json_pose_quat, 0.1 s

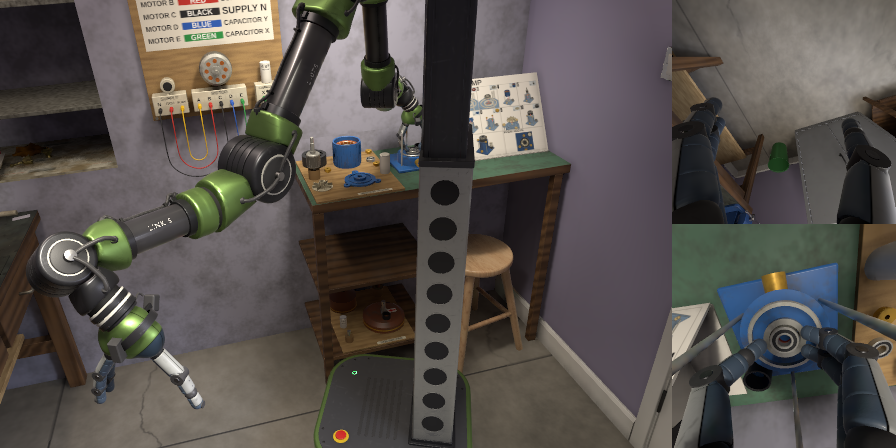R -2 -662 69, -1 3 -100, 94 34 0, 37, tips 0 -28 145, 12 26 147, -12 26 147. L 298 723 209, 0 0 -100, -100 0 0, 126, tips 0 75 145, 12 -74 147, -12 -74 147. Base. Camera -110 1235 806, 19 -85 -49, -98 -19 -5
{"right": {"position": [-0.002, -0.662, 0.069], "rotation": [0.010, -0.574, -0.819, -0.009], "gripper": 0.037, "thumb": [0.000, -0.028, 0.145], "index": [0.012, 0.026, 0.147], "middle": [-0.012, 0.026, 0.147]}, "left": {"position": [0.298, 0.723, 0.209], "rotation": [0.001, 0.707, -0.707, 0.000], "gripper": 0.126, "thumb": [0.000, 0.075, 0.145], "index": [0.012, -0.074, 0.147], "middle": [-0.012, -0.074, 0.147]}, "base": [0.000, 0.000, 0.000]}

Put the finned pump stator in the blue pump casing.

{"right": {"position": [-0.002, -0.663, 0.080], "gripper": 0.038, "index": [0.012, 0.027, 0.146], "middle": [-0.012, 0.027, 0.147]}}
